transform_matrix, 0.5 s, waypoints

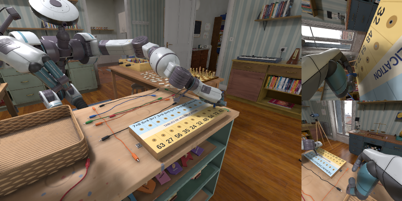R 761 -307 243, 0 48 -88, 100 -1 0, 11, tips 24 36 133, 26 81 135, 8 54 93. L 1097 248 59, 17 74 -65, -98 14 -10, 0, tips 23 -44 134, 28 -69 136, 9 -56 79. Camera 1193 -467 372, -53 74 -41, 82 58 -2
right matrix: 0.004 1.000 0.004 0.761 0.876 -0.006 0.483 -0.307 0.483 0.001 -0.876 0.243; gripper: 0.011; thumb: 0.024 0.036 0.133; index: 0.026 0.081 0.135; middle: 0.008 0.054 0.093
left matrix: -0.013 -0.985 0.172 1.097 -0.654 0.139 0.744 0.248 -0.757 -0.103 -0.646 0.059; gripper: 0.000; thumb: 0.023 -0.044 0.134; index: 0.028 -0.069 0.136; middle: 0.009 -0.056 0.079

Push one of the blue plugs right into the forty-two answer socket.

right matrix: 0.001 1.000 0.003 0.762 0.876 -0.003 0.483 -0.307 0.483 0.002 -0.876 0.242; index: 0.026 0.080 0.135
left matrix: -0.015 -0.985 0.170 1.098 -0.652 0.139 0.745 0.248 -0.758 -0.100 -0.645 0.040; thumb: 0.025 -0.059 0.126; index: 0.030 -0.053 0.127
